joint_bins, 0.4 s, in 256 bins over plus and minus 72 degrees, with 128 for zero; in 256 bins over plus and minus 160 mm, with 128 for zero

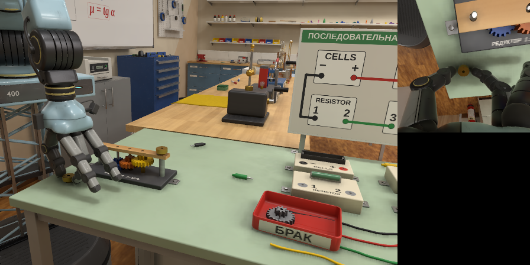R joints 17 32 8 122 -9 27 -12, 592 -95 845, -1 0 -100, 98 18 -1, 34, tips 0 -29 176, 30 125 156, 0 28 178, -30 124 157. Torso joints 475. Camera 1235 -385 1148, -62 73 -29, 76 65 3

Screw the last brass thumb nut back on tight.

128 128 128 128 128 128 128 33 128 132 128 128 128 128 128 124 128 128 128 128 128
